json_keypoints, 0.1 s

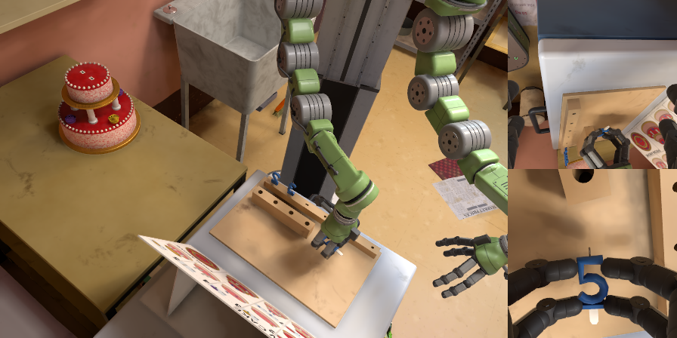R 568 66 51, 0 0 -100, -83 56 0, 17, tips 18 -18 130, 18 15 130, -18 17 131, -18 -17 131. L 577 346 114, 10 -58 -81, 95 -19 25, 126, tips 19 74 146, 18 -74 146, -18 -74 146, -18 74 146. Base. Camera 1152 -86 990, -63 -9 -77, -26 96 10
{"right": {"points": [567.9, 65.8, 170.9, 583.6, 56.0, 50.9, 552.9, 76.7, 50.9], "thumb": [18.4, -18.4, 130.4], "index": [18.4, 14.6, 130.1], "middle": [-18.4, 17.0, 130.6], "ring": [-18.4, -16.8, 130.6]}, "left": {"points": [565.5, 414.9, 211.5, 646.5, 331.9, 132.3, 507.6, 359.4, 96.2], "thumb": [18.6, 74.4, 146.3], "index": [18.4, -73.7, 146.4], "middle": [-18.4, -74.1, 146.3], "ring": [-18.4, 74.2, 146.3]}, "base": [0.0, 0.0, 0.000]}

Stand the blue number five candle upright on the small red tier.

{"right": {"points": [568.5, 66.8, 177.4, 577.6, 61.1, 57.4, 559.4, 73.4, 57.5], "thumb": [18.4, -16.2, 129.3], "index": [18.4, 10.5, 128.3], "middle": [-18.4, 11.1, 128.4], "ring": [-18.4, -10.8, 128.3]}, "left": {"points": [565.7, 415.0, 211.4, 646.7, 332.0, 132.1, 507.9, 359.5, 96.0], "thumb": [18.6, 74.8, 146.4], "index": [18.4, -73.7, 146.5], "middle": [-18.4, -73.6, 146.2], "ring": [-18.4, 73.7, 146.1]}}
